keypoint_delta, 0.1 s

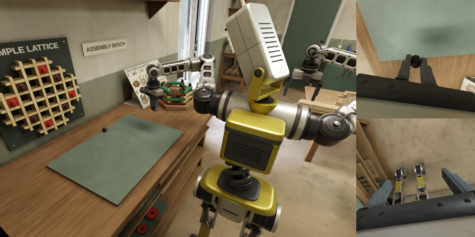R 598 337 856, 0 100 0, 88 0 -47, 110. L -119 479 958, 0 100 -1, -70 1 72, 21. Base. Camera 632, 2 49 87, 100 -3 0

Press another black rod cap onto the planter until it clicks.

R500500500 L515489558506500496495500507 B500500500
